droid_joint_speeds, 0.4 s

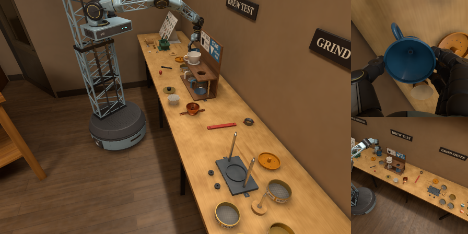R joints -41 78 41 63 -51 56 -126, 481 740 913, 0 0 -100, -85 -52 0, 99, tips 0 -64 176, 30 51 178, 0 58 178, -30 48 178. Torso joints 708. Base. Camera 1692 -919 1738, -52 58 -63, 75 67 0

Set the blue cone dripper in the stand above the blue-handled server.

[0.01, -0.08, 0.02, 0.04, 0.03, 0.04, 0.00, 0.45, 0.000, 0.000, 0.000, 0.000, 0.000, 0.000, 0.000, 0.000, 0.000, 0.000, 0.000, 0.000, 0.000, 0.000, 0.000, 0.000]
